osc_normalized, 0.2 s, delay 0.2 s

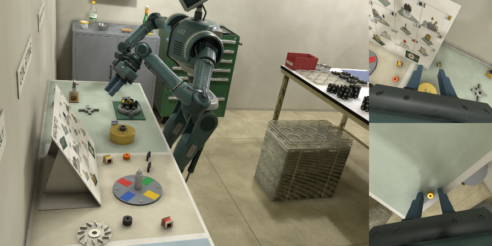R 324 -364 866, -1 0 -100, 86 -50 -1, 34. L 480 370 1093, 61 15 -78, 24 -97 1, 36. Base. Camera 643 1778 1649, -30 -85 -42, -95 27 14

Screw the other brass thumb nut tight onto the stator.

[0.000, 0.000, 0.000, 0.000, 0.000, 0.000, 1.00, 0.000, 0.000, 0.000, 0.000, 0.000, 0.000, 0.34, 0.000, 0.000, 0.000]
